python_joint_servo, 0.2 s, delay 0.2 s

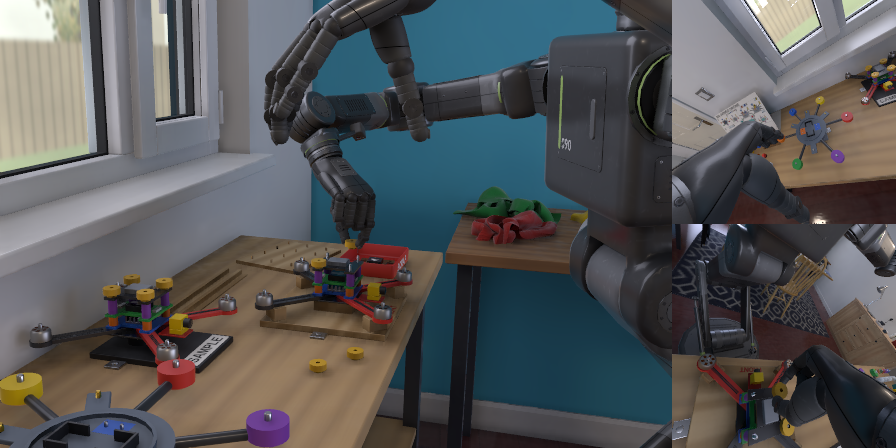R joints 77 49 -80 99 116 -82 -81, 387 -166 895, 1 0 -100, -60 80 0, 9, tips 15 31 124, 15 64 125, 7 45 63, -10 42 56, -22 42 51. L joints 96 75 -59 107 81 -90 30, 449 386 1136, 0 0 -100, -100 0 0, 96, tips 15 12 123, 21 -106 124, 4 -106 125, -13 -107 122, -28 -104 102. Torso joints 277. Camera 509 978 1194, -8 -97 -23, -100 8 2
right.servo_j([1.347, 0.859, -1.395, 1.735, 2.017, -1.429, -1.405])
right.gripper.move(0.009)
right.move_thumb(0.015, 0.031, 0.124)
right.move_index(0.015, 0.064, 0.125)
right.move_middle(0.007, 0.045, 0.063)
right.move_ring(-0.010, 0.042, 0.056)
right.move_little(-0.022, 0.042, 0.051)
left.servo_j([1.675, 1.309, -1.035, 1.876, 1.419, -1.574, 0.527])
left.gripper.move(0.096)
left.move_thumb(0.015, 0.012, 0.123)
left.move_index(0.021, -0.106, 0.124)
left.move_middle(0.004, -0.106, 0.125)
left.move_ring(-0.013, -0.107, 0.122)
left.move_little(-0.028, -0.104, 0.102)
torso.move(0.277)

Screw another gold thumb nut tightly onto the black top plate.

right.servo_j([1.337, 0.886, -1.414, 1.728, 2.026, -1.519, -1.562])
right.gripper.move(0.000)
right.move_thumb(0.016, 0.044, 0.120)
right.move_index(0.017, 0.050, 0.121)
right.move_ring(-0.010, 0.043, 0.056)
right.move_little(-0.021, 0.041, 0.051)
